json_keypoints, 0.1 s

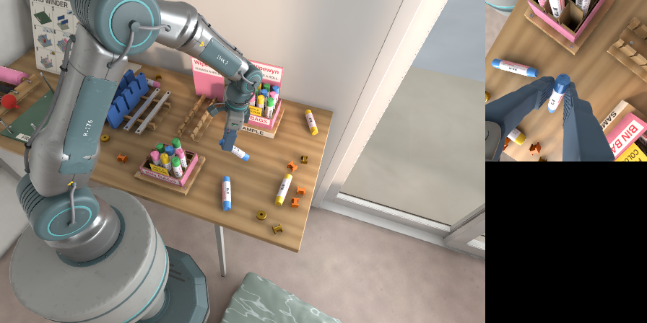R 448 -220 98, -17 15 -97, 93 34 -11, 22. Base. Camera -125 -458 827, 57 18 -80, 33 -94 2
{"arm": {"points": [468.2, -238.4, 214.8, 428.8, -227.5, 100.1, 467.7, -213.4, 95.6]}, "base": [0.0, 0.0, 0.000]}

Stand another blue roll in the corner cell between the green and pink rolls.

{"arm": {"points": [466.6, -233.4, 225.1, 415.9, -198.1, 120.4, 451.2, -181.1, 116.4]}, "base": [0.2, -0.1, 0.000]}
